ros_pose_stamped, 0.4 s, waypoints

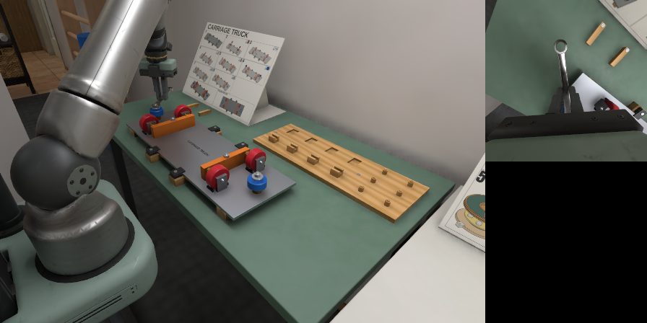R 420 462 53, 0 1 -100, 69 -72 -1, 13. Base. Camera 27 -465 423, 53 65 -55, 78 -62 1
pose: {position: {x: 0.4197, y: 0.4619, z: 0.0535}, orientation: {x: -0.928, y: -0.372, z: -0.001, w: 0.003}}
gripper: {position: 0.0129}
base: {forward: 0.0000, left: 0.0000, turn_left: 0.000}

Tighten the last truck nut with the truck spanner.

pose: {position: {x: 0.4281, y: 0.4500, z: 0.0535}, orientation: {x: -0.960, y: -0.279, z: 0.000, w: 0.001}}
gripper: {position: 0.0069}
base: {forward: 0.0000, left: -0.0005, turn_left: 0.000}
